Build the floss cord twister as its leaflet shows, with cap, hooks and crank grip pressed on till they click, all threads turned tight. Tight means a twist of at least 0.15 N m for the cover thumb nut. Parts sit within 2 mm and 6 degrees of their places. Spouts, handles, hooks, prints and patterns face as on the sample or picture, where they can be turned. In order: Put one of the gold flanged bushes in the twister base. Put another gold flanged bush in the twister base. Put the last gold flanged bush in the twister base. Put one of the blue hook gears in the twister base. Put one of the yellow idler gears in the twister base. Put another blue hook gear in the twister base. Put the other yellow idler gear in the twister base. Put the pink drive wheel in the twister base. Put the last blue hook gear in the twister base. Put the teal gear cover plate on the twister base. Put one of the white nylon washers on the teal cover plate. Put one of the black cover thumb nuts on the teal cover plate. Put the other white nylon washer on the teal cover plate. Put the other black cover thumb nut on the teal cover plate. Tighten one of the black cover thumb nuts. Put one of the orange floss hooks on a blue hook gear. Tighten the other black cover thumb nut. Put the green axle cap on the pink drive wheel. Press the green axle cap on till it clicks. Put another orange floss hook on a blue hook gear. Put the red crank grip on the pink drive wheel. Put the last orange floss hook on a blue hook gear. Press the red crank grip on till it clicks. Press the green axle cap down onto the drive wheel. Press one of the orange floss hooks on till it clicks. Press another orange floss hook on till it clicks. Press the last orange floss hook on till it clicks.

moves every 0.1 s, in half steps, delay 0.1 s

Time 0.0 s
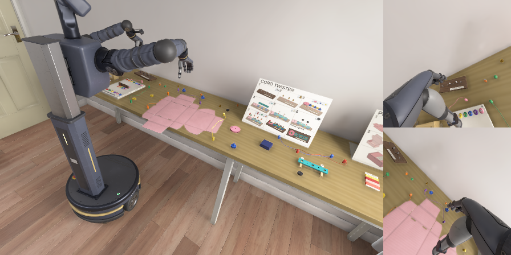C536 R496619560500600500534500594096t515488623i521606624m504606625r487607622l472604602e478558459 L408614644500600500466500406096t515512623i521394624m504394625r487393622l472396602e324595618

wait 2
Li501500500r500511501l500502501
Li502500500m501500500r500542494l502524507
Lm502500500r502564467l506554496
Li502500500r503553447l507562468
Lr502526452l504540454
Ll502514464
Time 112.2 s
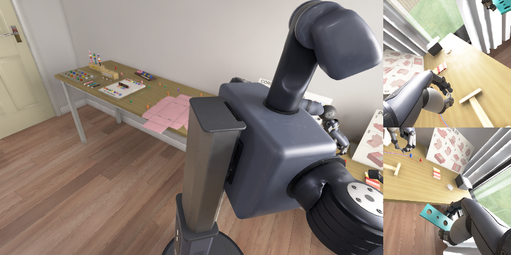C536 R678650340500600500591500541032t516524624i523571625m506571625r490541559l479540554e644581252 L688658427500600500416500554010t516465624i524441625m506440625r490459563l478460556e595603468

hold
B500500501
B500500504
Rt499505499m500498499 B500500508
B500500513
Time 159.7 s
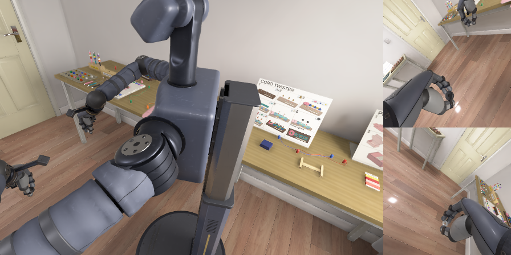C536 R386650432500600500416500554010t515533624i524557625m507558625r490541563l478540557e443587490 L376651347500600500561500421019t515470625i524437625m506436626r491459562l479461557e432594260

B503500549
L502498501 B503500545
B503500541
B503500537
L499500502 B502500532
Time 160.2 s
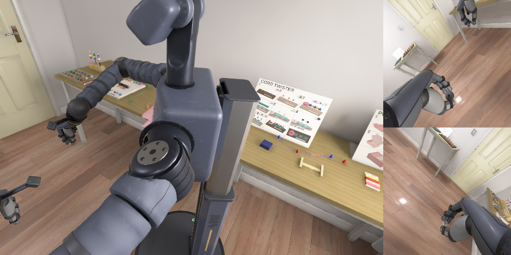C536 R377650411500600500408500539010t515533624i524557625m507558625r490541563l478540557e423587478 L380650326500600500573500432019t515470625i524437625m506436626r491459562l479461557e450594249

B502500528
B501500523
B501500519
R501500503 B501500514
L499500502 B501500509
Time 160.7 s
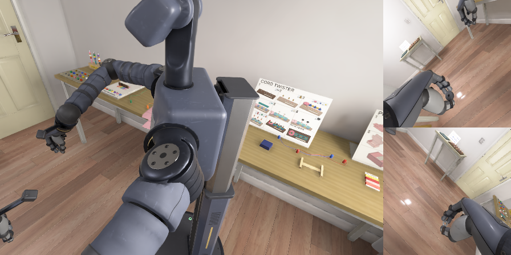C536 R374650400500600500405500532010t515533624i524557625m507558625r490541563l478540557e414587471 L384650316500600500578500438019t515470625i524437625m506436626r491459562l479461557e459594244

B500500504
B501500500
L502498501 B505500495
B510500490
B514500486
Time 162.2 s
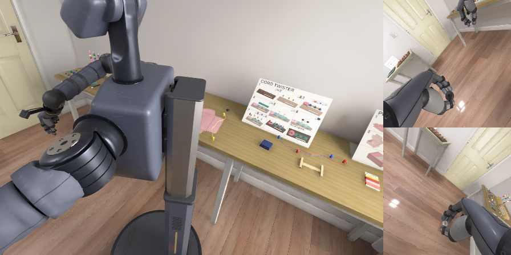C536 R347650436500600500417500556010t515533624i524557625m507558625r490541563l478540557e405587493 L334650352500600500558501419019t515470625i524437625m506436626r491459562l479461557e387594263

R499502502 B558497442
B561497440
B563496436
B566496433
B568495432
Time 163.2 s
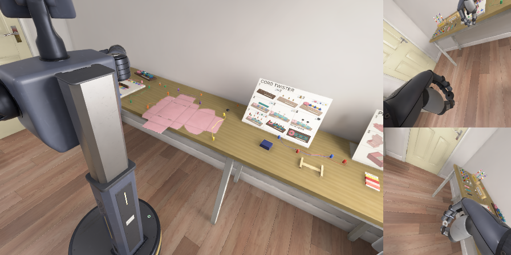C536 R327650515500600500455500589010t515533624i524557625m507558625r490541563l478540557e405587537 L275651448500600501512501401019t515470625i524437625m506436626r491459562l479461557e278594344

B576494425
B576494425
B576494425
B576494426
B576494427
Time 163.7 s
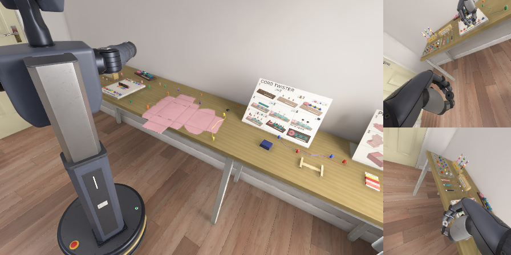C536 R334650562500600500483500599010t515533624i524557625m507558625r490541563l478540557e416587560 L265651512500600501483501402019t515470625i524437625m506436626r491459562l479461557e238594412

B575494427
B574495429
B572495431
B571495432
B569495433
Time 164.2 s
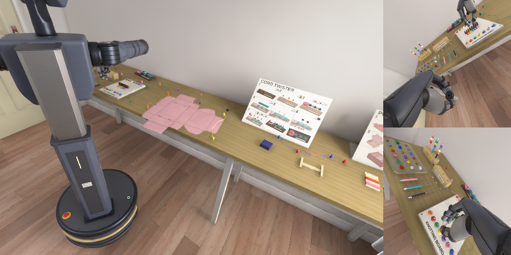C536 R354650603500600500511500599010t515533624i524557625m507558625r490541563l478540557e431587579 L273651575500600500456501410019t515470625i524437625m506436626r491459562l479461557e220594486

B567496437
B564496440
B562496442
B559497444
B556497448
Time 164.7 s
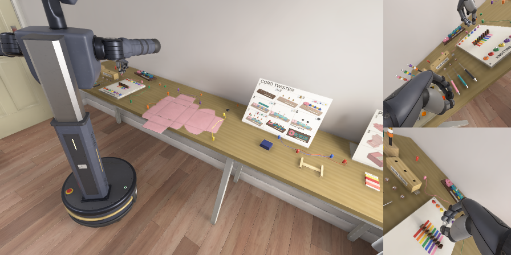C536 R379650633500600500534500594010t515533624i524557625m507558625r490541563l478540557e449587591 L294651625500600500436500423019t515470625i524437625m506436626r491459562l479461557e221594552

B552498451
B549498454
R499498497 B545498457
B542498460
B538499466
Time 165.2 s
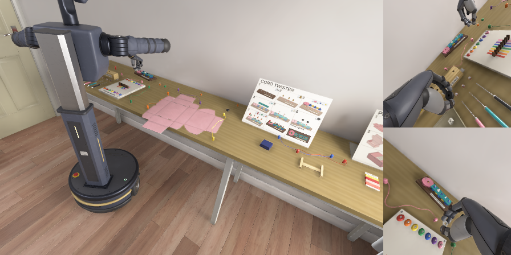C536 R403650651500600500551500586010t515533624i524557625m507558625r490541563l478540557e463587597 L318651659500600500423500436019t515470625i524437625m506436626r491459562l479461557e232594600

L499498497 B534499470
B529499473
B525499477
R499498497 B520500483
B516500487
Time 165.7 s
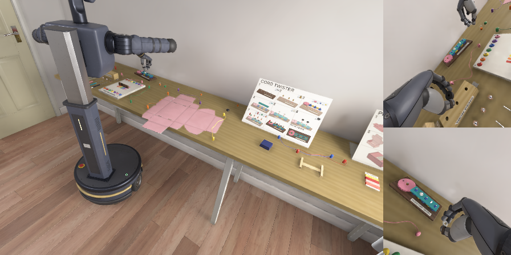C536 R417650660500600500559500581010t515533624i524557625m507558625r490541563l478540557e472587600 L334650676500600500417500445019t515470625i524437625m506436626r491459562l479461557e243594626

L496500499 B512500490
R498498499 B507500492
hold
hold
R499498497 B500500500
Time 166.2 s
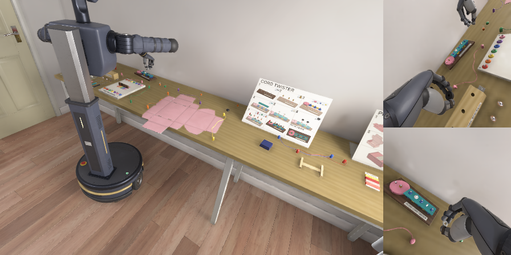C536 R420650663500600500561500579010t515533624i524557625m507558625r490541563l478540557e473587602 L336651680500600500416500446019t515470625i524437625m506436626r491459562l479461557e245594631

R499502508
R497508525500502500500
R491516554500504500500
R487524581500508500500
R484542588500510500500e443524551
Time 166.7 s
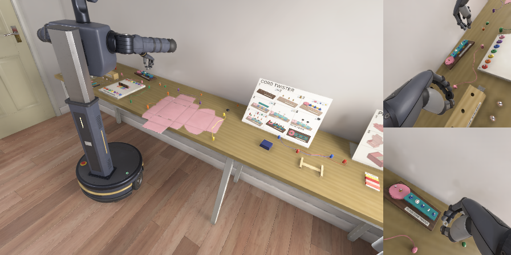C536 R418653673500600500563500578010t515533624i524557625m507558625r490541563l478540557e468589608 L336650680500600500416500446019t515470625i524437625m506436626r491459562l479461557e244594631

R485556580501508498500e443528545
R492552550501506498500e460524528
R499536521e481518510
R501518503e495506502
R501506498502500501500e500500500
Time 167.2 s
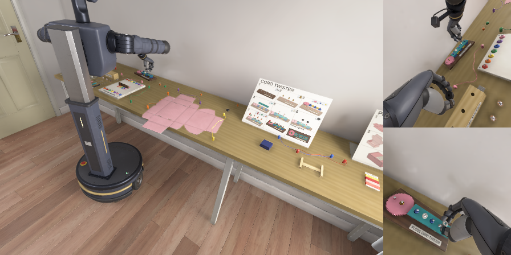C536 R416664685500600500567500574010t515533624i524557625m507558625r490541563l478540557e459594614 L336651680500600500416501446019t515470625i524437625m506436626r491459562l479461557e245594631

Re503502497
hold
hold
R500512500
R500522500
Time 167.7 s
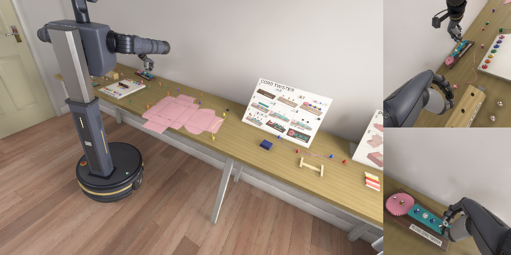C536 R416665685500600500567500574010t515533624i524557625m507558625r490541563l478540557e459595614 L336651680500600500416501446019t515470625i524437625m506436626r491459562l479461557e245594631

R500520500
R502512501
R500510500
R500508500
R500510500
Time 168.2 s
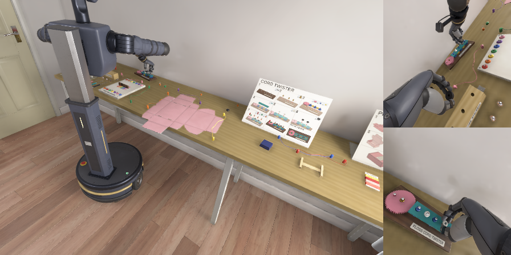C536 R416669685500600500567500574010t515533624i524557625m507558625r490541563l478540557e458597614 L336650680500600500416501446019t515470625i524437625m506436626r491459562l479461557e245594631

R500512500
hold
hold
hold
Rt501501500m500499500
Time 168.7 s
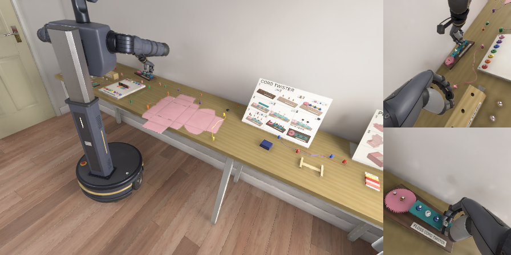C536 R416670685500600500567500574010t515533624i524557625m507558625r490541563l478540557e457598614 L336650680500600500416501446019t515470625i524437625m506436626r491459562l479461557e245594631

R500498500t499500500i500499500m500499500
R500492500t500498500i500502500m500502500
R501484498t500497500i500503500m500503500
R510474491500504500500t500496500i500505500m500505500
R527466480500510500500t500492500i500510500m500509500r500500501l500500501e524478488
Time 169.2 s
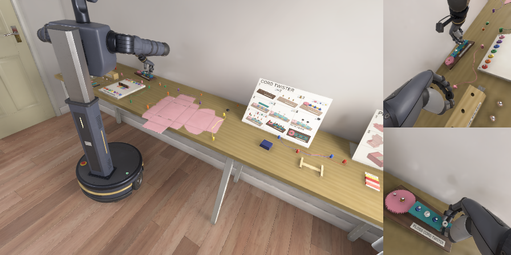C536 R417667684500600500567500574016t515530624i524560625m507561625r490541563l478540557e459597614 L336651680500600500416501446019t515470625i524437625m506436626r491459562l479461557e245594631

R557472457500514500500t500490500i500513500m500512500r500500502e546476468
R583480437500516500500t500493500i500511500l501499502e568480442
R599488424500518500500r500500502l500500501e574486427
R602490421500518500500l500500501e570486420
R602496421498516499500r500500501l500500501e567484412
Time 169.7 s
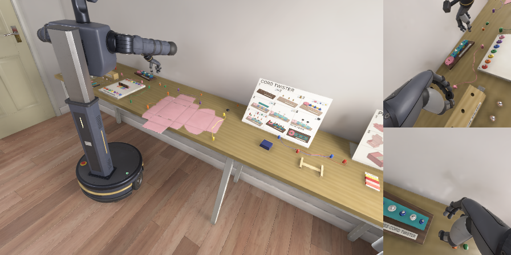C536 R438662668500600501578499563037t515521624i524573625m507573625r490540565l478540558e475591598 L337650680500600500416501446019t515470625i524437625m506436626r491459562l479461557e245594631

R602496421498514499500e561484405
R602498421498514499500e554484401
R602500421500514500500e547482398
R602500421500514500500e540480393
R602498421498514499500e531478394
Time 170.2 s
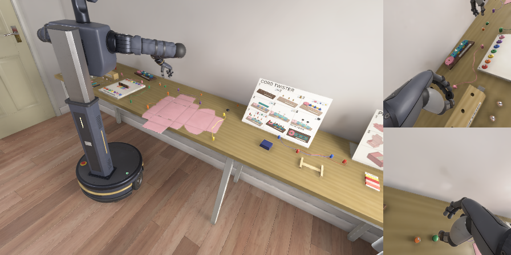C536 R466661647500600501585500552038t515521624i524573625m507573625r490540566l478539559e489587572 L337651680500600500416500446019t515470625i524437625m506436626r491459562l479461557e245594631

R602500421498512499500
R601502422500512500500
R602502421500514500500
R602500421500514500500
R602502421500514500500
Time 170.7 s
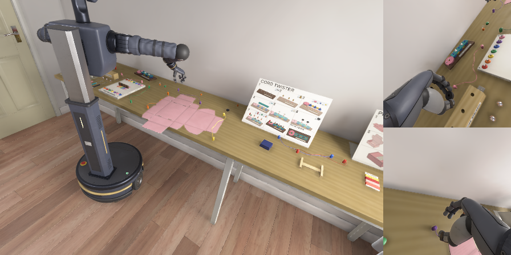C536 R493662626500600500591500542038t515521624i524573625m507573625r490540566l478539559e493581544 L336651680500600500416501446019t515470625i524437625m506436626r491459562l479461557e245594631

R601502422500512500500
R601502422500512500500
R602504421500514500500
R602504421500514500500e488488446
R602504421498514499500e487492455
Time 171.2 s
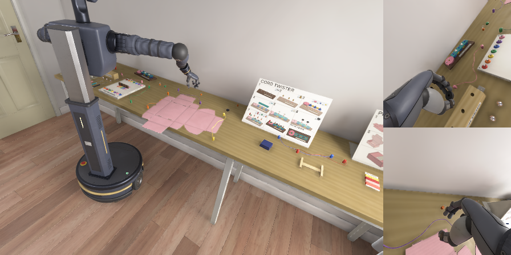C536 R520663605499600500595500530038t515521624i524573625m507573625r490540566l478539559e489576526 L336651680500600500416501446019t515470625i524437625m506436626r491459562l479461557e245594631

R601504422501514498500e488494464
R601506422501514498500
R602508421500514500500
R602508421500514500500
R601510422500514500500
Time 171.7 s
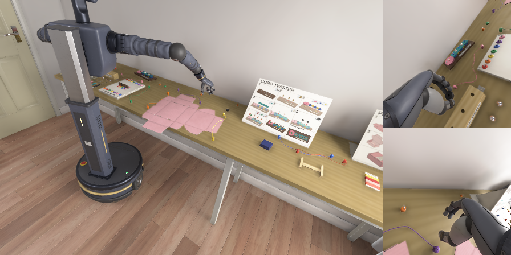C536 R548664585499600500598500518038t515521624i524573625m507573625r490540566l478539559e487575520 L336650680500600500416501446019t515470625i524437625m506436626r491459562l479461557e245594631

R600512422498514499500
R601514422499516497500
R599516424501516498500
R585520433500516500500
R572522444498514499500
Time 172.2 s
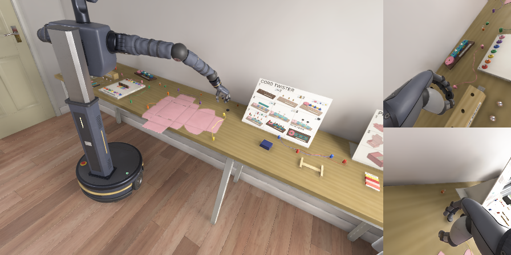C536 R574669565499600500600501504038t515521624i524573625m507573625r490540566l478539559e490578529 L337650680500600500416501446019t515470625i524437625m506436626r491459562l479461557e245594631

R554524458499512497500
R534522477501510498500
R517516489501508498500
hold
hold
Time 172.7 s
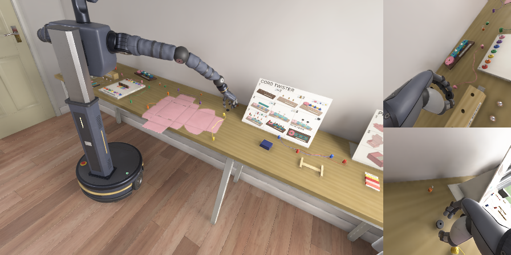C536 R582673559500600500600500496038t515521624i524573625m507573625r490540566l478539559e492584539 L337651680500600500416501446019t515470625i524437625m506436626r491459562l479461557e245594631

hold
R499512502e501504520 Le502492501
R499522504
R500528506
R499528502497500501500
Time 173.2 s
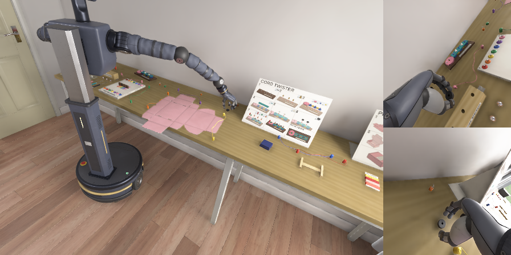C536 R582677559500600500600500496038t515521624i524573625m507573625r490540566l478539559e492586543 L337651680500600500416500446019t515470625i524437625m506436626r491459562l479461557e245593631

R500516500
R500504500500500500500
hold
hold
Rt500505500i500496500m500496500
Rt500512500i500488500m500488500
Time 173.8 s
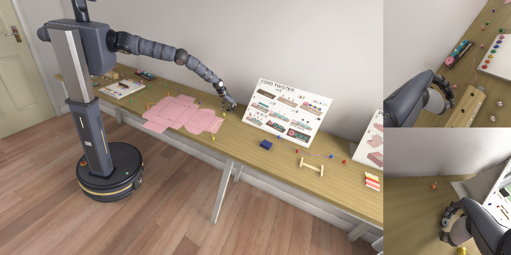C536 R582679559500600500600500496038t515521624i524573625m507573625r490540566l478539559e492588545 L336650680500600500416501446019t515470625i524437625m506436626r491459562l479461557e245593631

Rt500512500i500488500
Rt501503499i500498499m500499499
Rt501505498i499499499m499499499r500500498l501500498
Rr500500497
Rt500506499i500497500m500497500l501500497
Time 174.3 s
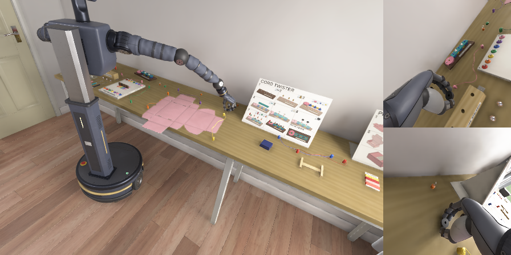C536 R582679559500600500600500496020t515530624i524565625m506565625r490540565l479539558e492588545 L336650680500600500416501446019t515470625i524437625m506436626r491459562l479461557e245593631

R500492500t500504500i500496500r500500497
R497482501500498500500i500496499r500500497l500500498
R486470508500488500500m500497499l500500498
R471464521500474500500t501506499r500501498
R450466537502466501500
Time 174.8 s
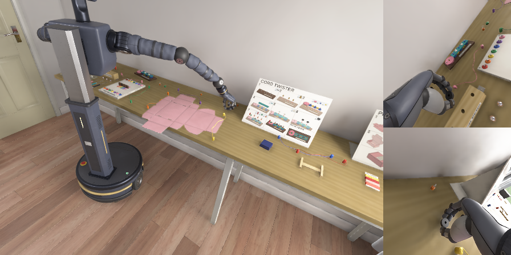C536 R580675560500600499600500502019t515530624i524564625m506564625r490540561l479540555e492581538 L337651680500600500416500446019t515470625i524437625m506436626r491459562l479461557e245593631

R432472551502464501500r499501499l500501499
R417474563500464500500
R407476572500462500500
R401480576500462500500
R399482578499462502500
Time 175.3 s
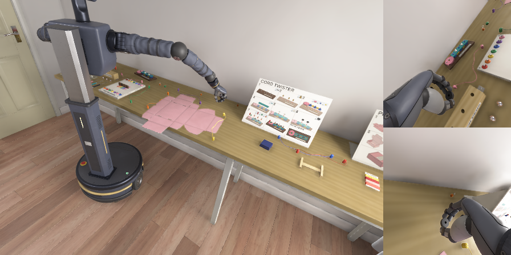C536 R560668576501600500594499535019t515531624i524564625m506564625r490541560l478540554e488573522 L336651680500600500416500446019t515470625i524437625m506436626r491459562l479461557e245593631

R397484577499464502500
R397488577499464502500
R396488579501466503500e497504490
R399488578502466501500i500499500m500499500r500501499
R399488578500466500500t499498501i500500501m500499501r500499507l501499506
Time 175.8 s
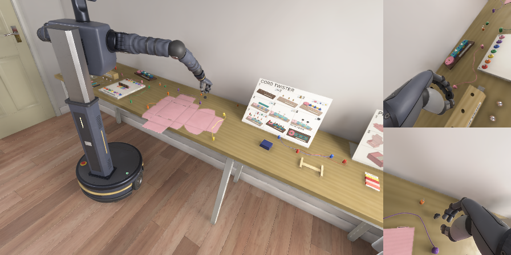C536 R533663597500600500578500563011t516536623i523561624m506562624r490541560l478540554e487572519 L336650680500600500416501446019t515470625i524437625m506436626r491459562l479461557e245593631

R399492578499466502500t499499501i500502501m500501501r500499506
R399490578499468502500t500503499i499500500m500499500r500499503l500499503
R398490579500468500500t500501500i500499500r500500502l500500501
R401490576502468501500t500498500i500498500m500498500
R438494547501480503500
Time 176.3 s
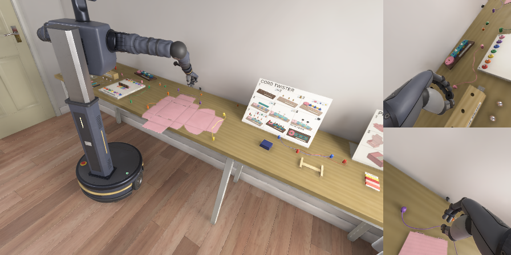C536 R506661617501600500555500584010t515537624i523561625m506561625r490540565l478539559e490575527 L336651680500600500416500446019t515470625i524437625m506436626r491459562l479461557e245593631

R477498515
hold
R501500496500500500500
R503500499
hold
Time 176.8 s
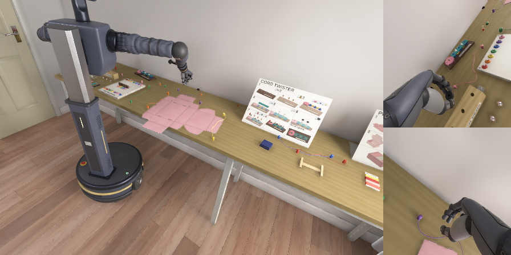C536 R500660621500600500550500587012t515533624i523560625m506560625r490540566l479539559e490575528 L337650680500600500416501446019t515470625i524437625m506436626r491459562l479461557e245593631

hold
Rt500498501i501504501m500499499
Rt500487502i500516503m499490490
Rt500473503i498526503m499482472
Rt501466500i494535499m499485463
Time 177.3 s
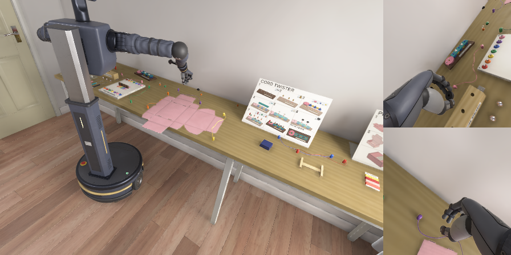C536 R500660621500600500550500587020t515527626i524570627m506554619r490540566l479539559e490575528 L336650680500600500416501446019t515470625i524437625m506436626r491459562l479461557e245593631

Rt500467497i492527497m501494465
Rt500478496i494519496m501500478
Ri497509497m501500490
Rm500500495
Rt500502500i499498500m500501496
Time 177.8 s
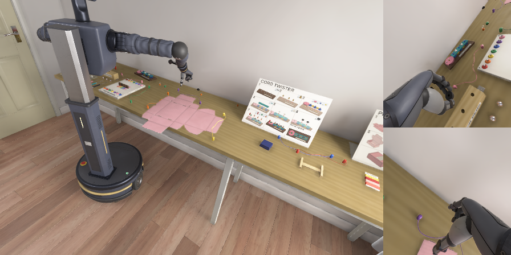C536 R500660621500600500550500587069t515489623i516603625m506543578r490540566l479539559e490575528 L336650680500600500416501446019t515470625i524437625m506436626r491459562l479461557e245593631

R492496499t500511501i499491501m500501497
R482492502t500515501i499489500
R459482506t500514500
R431472508t500512500
R406460512t500513500i500494499
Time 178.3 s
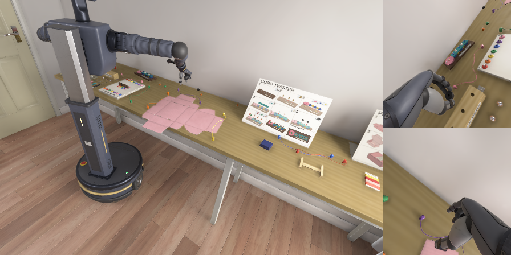C536 R494658622500600500550500587048t515504624i515590626m506544574r490540566l479539559e490575528 L337650680500600500416500446019t515470625i524437625m506436626r491459562l479461557e245593631

R391450517t500514500i500489500
R402450521504516506500i500488500
R428458520508536514500t500503500i500490500
R463470518515554518500t500501500i500495500
R492482516520566520500t500498500i500499500
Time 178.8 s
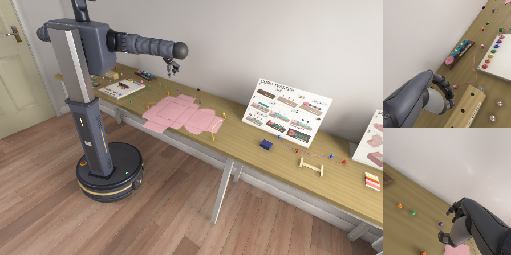C536 R471646626495600505564500577027t515518624i515577625m506544574r490540566l479539559e491577535 L336651680500600500416501446019t515470625i524437625m506436626r491459562l479461557e245593631

R513490511525572520500t500504499i500495499m500500499r500500499l500500499
R524498509528572517500t500499500i500499500m500500501r501500500l500500501
R537502509530572511500t500504500i500495500m500500499r500500499l501500500
R545508510531572507500t500499500i500500501m500500501r500500501
R555512512530572505500t500501500
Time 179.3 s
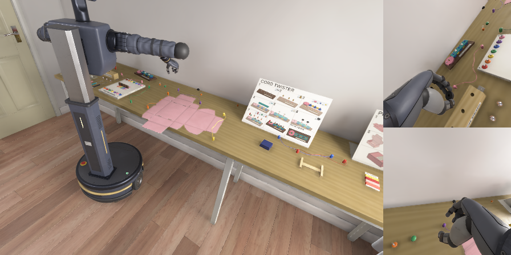C536 R476644631493594534598499522024t515519624i515573625m506543574r490540566l479539559e492579541 L336650680500600500416501446019t515470625i524437625m506436626r491459562l479461557e245593631

R563516513530570500500i500502500
R574520515529568496500e503514550
R582526515528566493500
R594532518522556491500
R603542517516542491500
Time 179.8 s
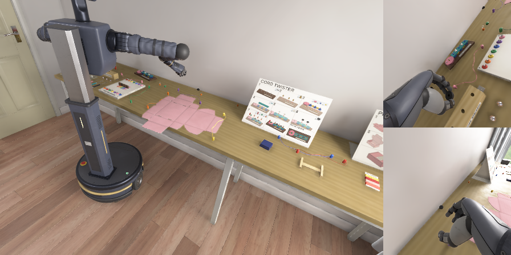C536 R497649635523581554592500461025t515520624i515575626m506543575r490540566l479539559e492583553 L336650680500600500416501446019t515470625i524437625m506436626r491459562l479461557e245593631

R609548517511526493500
R611556516
R600564512
R582570509
R551562506
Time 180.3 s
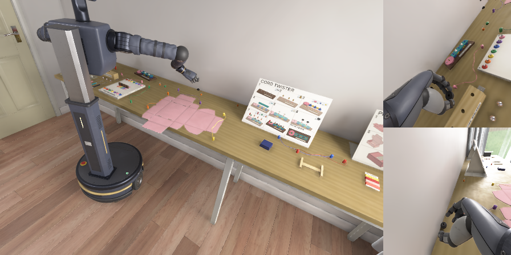C536 R525664640535576554584500446025t515520624i515575626m506543575r490540566l479539559e491589560 L337650680500600500416501446019t515470625i524437625m506436626r491459562l479461557e245593631

R523544502
R504522500
hold
hold
hold
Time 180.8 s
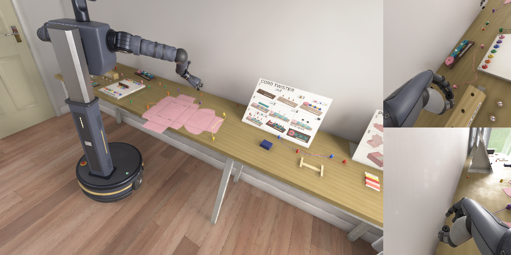C536 R530672640534576555585500447025t515520624i515575626m506543575r490540566l479539559e490592562 L336650680500600500416501446019t515470625i524437625m506436626r491459562l479461557e245593631

R499504502
R499510502
R499516502
R500520500
R500522500e496518500
